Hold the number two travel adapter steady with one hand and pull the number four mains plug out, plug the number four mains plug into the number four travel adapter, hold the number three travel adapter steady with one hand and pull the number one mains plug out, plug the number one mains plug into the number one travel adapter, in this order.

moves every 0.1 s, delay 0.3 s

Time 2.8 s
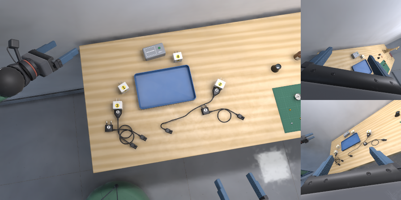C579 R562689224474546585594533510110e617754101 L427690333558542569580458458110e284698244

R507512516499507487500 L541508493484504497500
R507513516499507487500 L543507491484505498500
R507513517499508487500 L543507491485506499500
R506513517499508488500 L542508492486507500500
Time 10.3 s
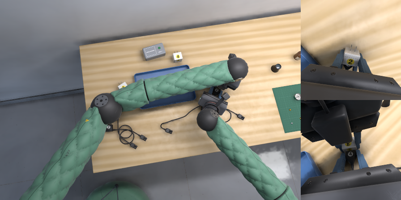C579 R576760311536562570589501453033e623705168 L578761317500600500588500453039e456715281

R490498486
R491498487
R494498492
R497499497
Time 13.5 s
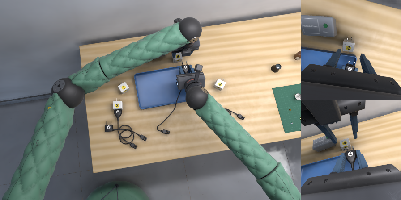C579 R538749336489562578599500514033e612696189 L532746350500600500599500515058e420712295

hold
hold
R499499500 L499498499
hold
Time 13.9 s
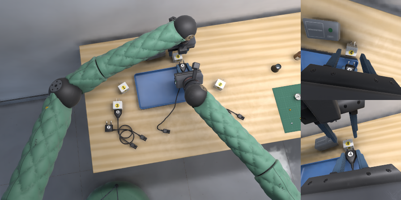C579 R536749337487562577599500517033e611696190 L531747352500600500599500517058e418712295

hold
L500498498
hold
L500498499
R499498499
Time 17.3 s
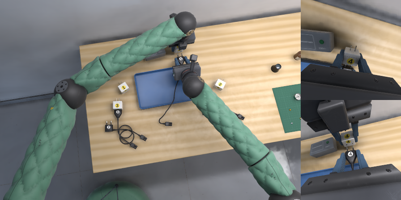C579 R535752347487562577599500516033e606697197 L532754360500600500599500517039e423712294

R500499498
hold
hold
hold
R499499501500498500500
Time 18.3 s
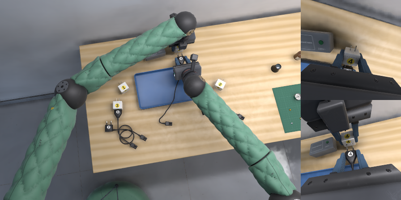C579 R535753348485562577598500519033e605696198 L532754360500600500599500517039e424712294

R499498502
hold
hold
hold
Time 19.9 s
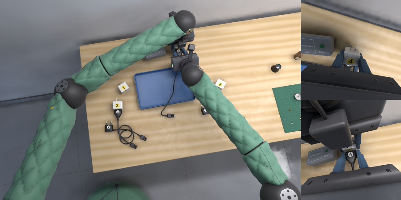C579 R533753357485563576598501519033e599695204 L531754363500600503598500518039e424711294

R501510492e498511501 L500512497
R499514495e495511504 L499515500
R499512497 L498513501
R499507497 L498508501
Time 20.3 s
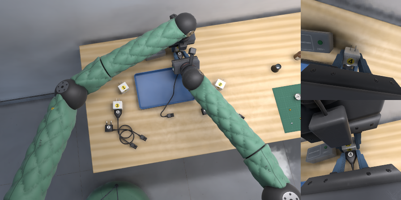C579 R534756354485562577598501519033e602697202 L532757360500600500599500517039e424713294

R499503496
R499501496
L498500501
hold
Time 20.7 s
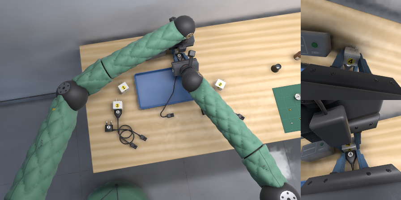C579 R534760354485562577598501519033e601699202 L532761360500600500599500517039e424715293

hold
hold
hold
R499500499
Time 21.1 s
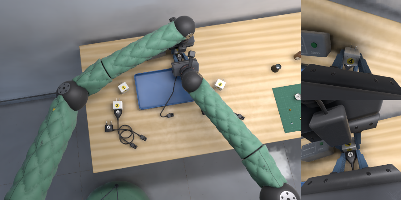C579 R534760354485562577598501519033e601700202 L532761360500600500599500517039e424715293

R499500500500499499512 L498500501501500500515
R499500500
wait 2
R499497498 L500497499
R499493495 L500492499
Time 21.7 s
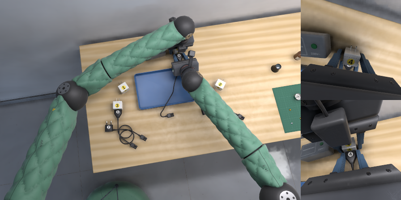C579 R534760354484562577598500520045e601700202 L532761360500600500599500517054e424715293

R500488491 L499486498
R501479488 L499476498
R500472487e505488496 L499468498
R496472484499500501500e504484498 L495468494
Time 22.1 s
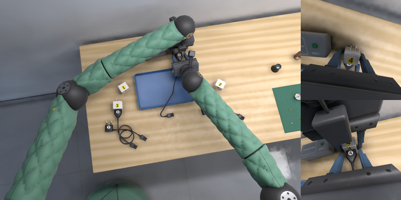C579 R534758352485562577598500520045e602699201 L532759360500600500599500517054e424714293

R489476481 L489474489
R480482476498500501500 L480482482499501500500
R473487471497500501500 L473487476499502500500e473506503
R466491466496499500500 L467491470e466509503
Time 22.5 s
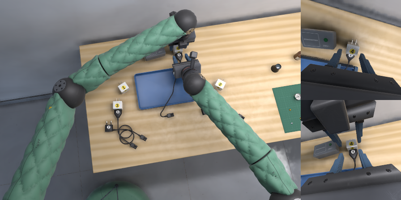C579 R532747346484562577598501520045e606692197 L530747358500600501599500517054e420711295

R463491464497500500500 L465491466500502500500e463510502
R462493463497501500500 L464492465500502500500e460501503
R463495462497501500507 L464494465499502500504e459494503
R464495463498501500500 L464496466499502500500e462500500
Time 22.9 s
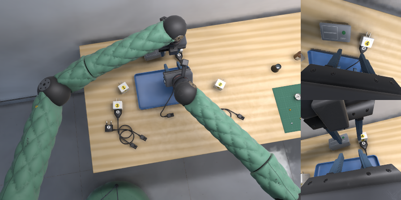C579 R519743333484565574598503520045e608691195 L517743346500600501599500514054e403713297

R463497463499501500500 L464497465499502501500e461496499
R463499463499502499500 L464499465499502501500e461490499
R463500463499503499500 L464499465499502500500e461493497
R464502465499503499500 L465500465499502500500
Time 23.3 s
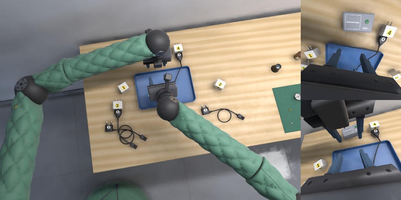C579 R504741317485567573598503518052e607691196 L502741332500600501599500511058e383711297

R464503464500503499500e487510514 L464501465499502500500
R463505463501503499500e485509516 L464503465499502500500
R464506463501504499500e483513517 L464505464499502501500
R465507466502504500500e481519517 L466506465499502501500
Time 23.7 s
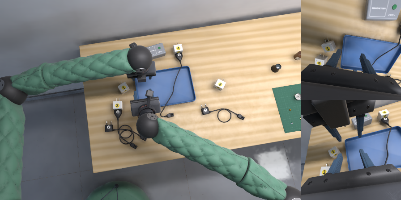C579 R488742302489568572599501513052e603694201 L487742317500600501600499508058e365709295

R465509465502504500500e477519519 L465506465
R468509468502504500500e478518518 L468507468499502500500
R472508473502503500500e479516516 L473506473
R481506481502502500500 L482505481
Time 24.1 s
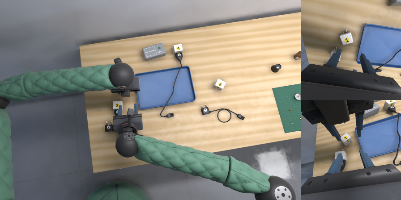C579 R472746287494566575600500508052e595700208 L472744303500600500600500506058e348711290

R489504487 L490503488
R496502493500501500500 L496501494500501501500
hold
R500498499 L500498498500500500500
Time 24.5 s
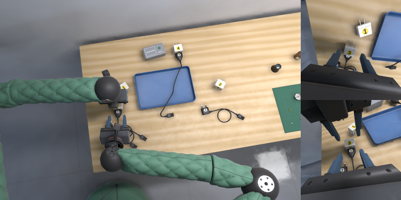C579 R464749278497564576600500504052e588705213 L463747295500600500600500505058e339711286

hold
hold
hold
hold
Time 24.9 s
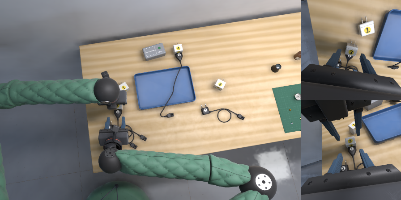C579 R463749278497565576600500504052e587705214 L462747294500600500600500504058e339711286

R502499498 L502498498
hold
R501498499
hold
hold
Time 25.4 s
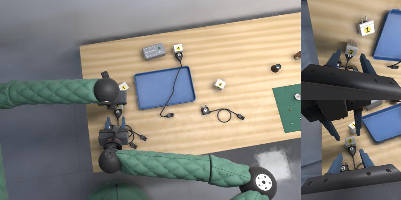C579 R464749278497565576600500504052e588705214 L463747294500600500600500504058e339711286

R501502501 L501504498500501500500
R501505503500501500500 L502512498500502500500
R501510508500502500500 L502523498
R501515513500502500500 L501529498500501500500
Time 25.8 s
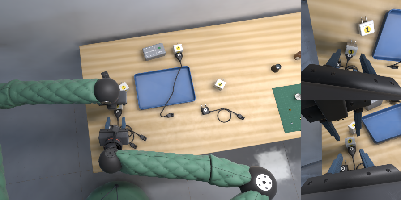C579 R463749278497565576600500504052e588705214 L463747294500600500600500504058e339711286

R501518515e496510501 L501526498
R500516513e496508501 L500516499501501500467
R499511509501500500500e497507501 L500507499
R500506505
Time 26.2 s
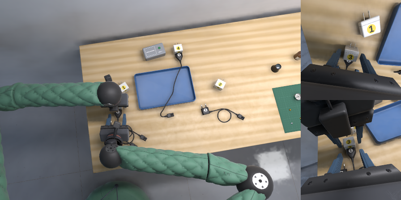C579 R464756284499565576600500501052e586709214 L463759294500600499600500502058e339717285

R500502502
hold
hold
R500498499500500500468
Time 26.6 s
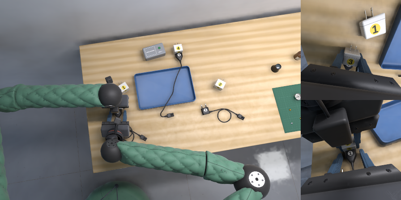C579 R464760287499564576600500501052e585711215 L463761294500600500600500501039e338717284

hold
hold
hold
hold
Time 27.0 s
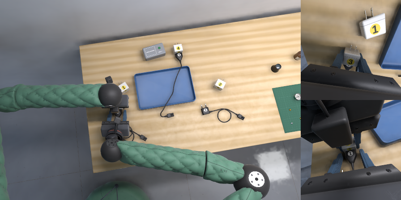C579 R464760287499565576600500501052e585711215 L463761294500600500600500501039e338717284

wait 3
R500499497
R500499495
R501499491
R501498488 L501498500
R500498485
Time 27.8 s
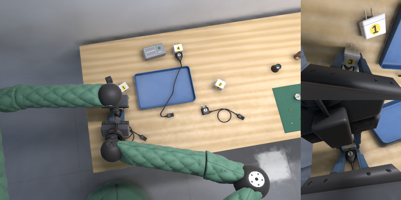C579 R464760287499565576600500501033e585711215 L463761294500600500600500501039e338717284

R500498483
R499498484
R500498490
hold
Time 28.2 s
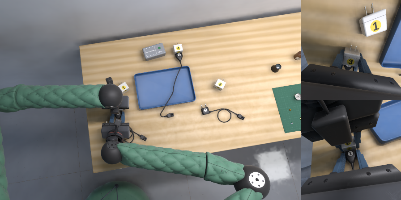C579 R464760284499564577600500501033e586712214 L463761293500600499600500501039e339717285

hold
hold
L500498499500500500519
hold
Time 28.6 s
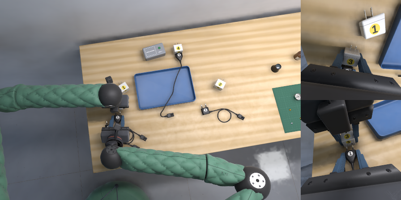C579 R464760281499565576600500501033e586712213 L463761294500600500600500501039e339717285

hold
hold
R500496499 L501496498
R500491498 L501491498
R500483498e501490502 L500482499
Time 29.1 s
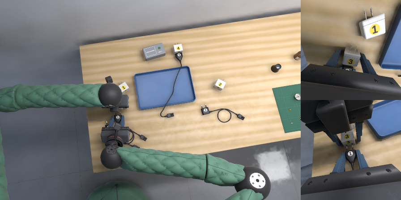C579 R464760281499565576600500501033e586712213 L463761294500600500600500501058e338717284

R501473499e502482503 L500472499
R501469500 L501469500500499500500
R501473502500499500500 L502472503500496500500
R503481505500498500500 L504479508500493500500
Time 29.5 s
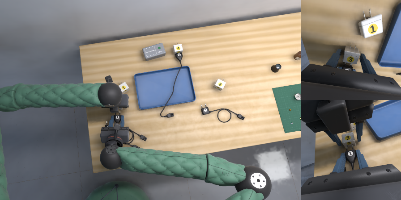C579 R464755281499565576600500501033e586708214 L463756294500600500600500501058e339715285

R505490509500496500500 L505488513500489500500
R507497512500495500500 L506494517500485500500
R507500515500495500500e510496493 L507497520500483500500
R507501516501494500500e509496493 L508498522500482500500
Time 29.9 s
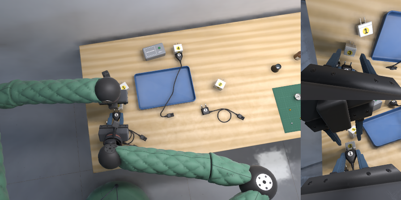C579 R465746283498565576600500503033e588702214 L464746296500600500600500509058e341712287

R507502515501494500500e508499493 L508499522500482500500
R508504514500495500500e506501494 L507500520500483500500
R507504512500495500500 L506501517501485500500
R504503509500496500500 L505501513501489500500
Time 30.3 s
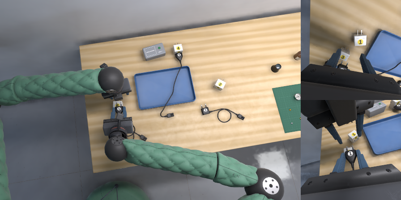C579 R468747290491564576599499512033e592701211 L467746306500600500594500534058e345712289

R503502505500498500500 L504501508500493500500
R502500502500499500500 L502500504500496500500
hold
hold
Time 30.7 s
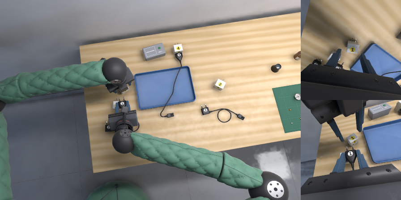C579 R470749295487565575598499518033e594700209 L470747313500600500586500552058e348713289

hold
hold
L500504499
L500512499
L500523499500499500500
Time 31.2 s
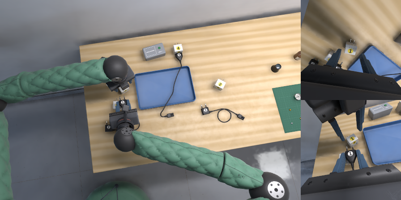C579 R470749296486565575598499518033e594700209 L470747314500600500584500553058e348713289

L500529499e500512497
L500525499
L500516499
L500507498
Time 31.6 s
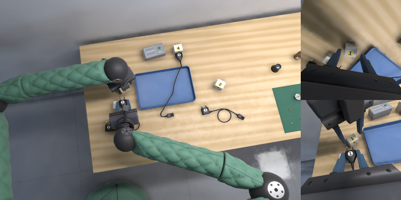C579 R470749296486565575598499518033e594701209 L470755314500600499584500554058e347717288

L500501498
hold
L501498499501500500467
hold
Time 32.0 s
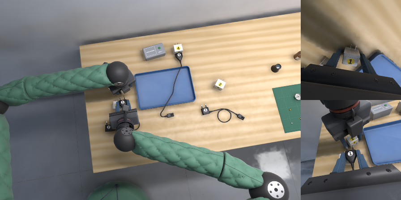C579 R470749296486565575598499518033e594700209 L469761314500600500584500554058e347718288

hold
hold
L500498499
R500499499 L500494499500501500500
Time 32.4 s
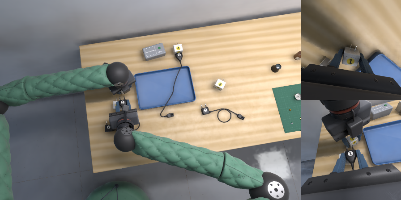C579 R470749296486565575598499518033e594701209 L470761314500600500584499554039e347718288

R500499500 L500488499500502500500
R500499502 L499480499500505500500
R500498504 L497475500500509501500
R499498507 L496478501500514501500
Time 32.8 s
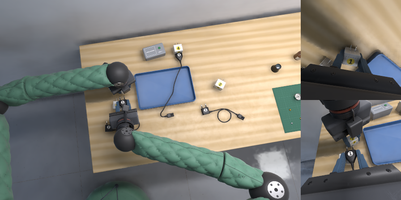C579 R470749296486565575598499518033e594701209 L470760314500600500585499553039e347718288

R498498509 L495485501500518500500
R498498509 L495493502500517500500
R498498507e496499504 L495496502500515500500
R500499505e497499503 L497498500500511500500
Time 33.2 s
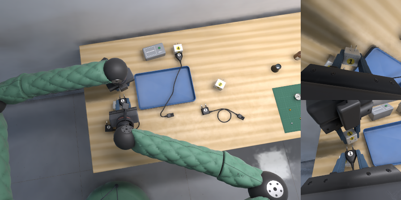C579 R470749299486565575598499518033e592701210 L468752315500600500592500539039e346714289

R500498502 L498498499500507500500
R500498500 L500498499500503500500
hold
hold
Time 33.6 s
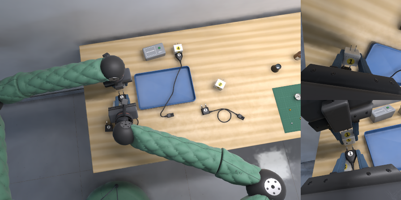C579 R469749302486565575598499518033e591700211 L466751316500600500598500521039e345713288

hold
R500499500
R499499503
R499499506
R499499508
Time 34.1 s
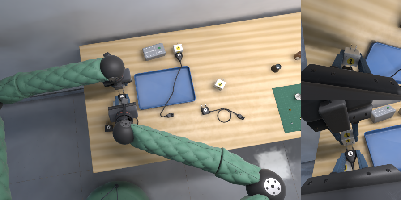C579 R469749302486565575598499518033e591700212 L466751316500600500598500519039e344713288

R499499507
R499498504
hold
hold
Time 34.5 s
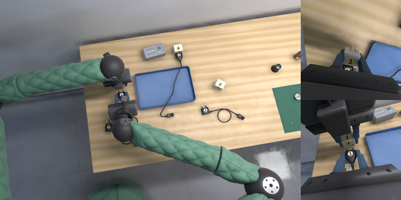C579 R469749305486565575598499518033e590700213 L466751316500600500598500519039e344713288

hold
R500499501
R499499504
R498498510 L500499498
R497498514e492499507
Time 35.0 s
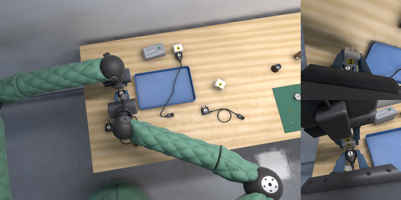C579 R468749306486565575598500518033e589700213 L466751316500600500598500519039e344713288

R497498517e491498508
R497498518
R498498517
R499498513
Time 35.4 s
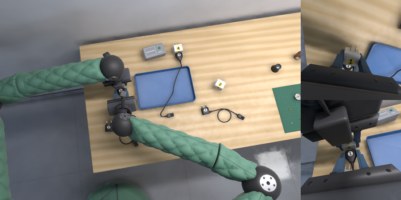C579 R468749309486565574598500518033e588699215 L466751317500600501598500519039e344712288

R500498506
R502498499
R503498493
R503498490
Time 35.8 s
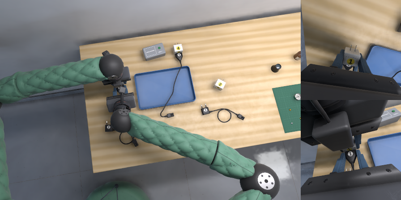C579 R467749312486566574598500519033e586699216 L465751318500600502598500519039e344712288

R502498492
hold
hold
R500498498
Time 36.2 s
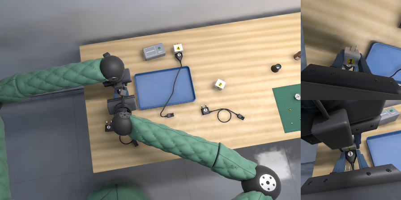C579 R468749309486565575598500518033e588700214 L466751315500600500598500518039e344713288

R500498500501500500512
hold
hold
R500498499
R500498498
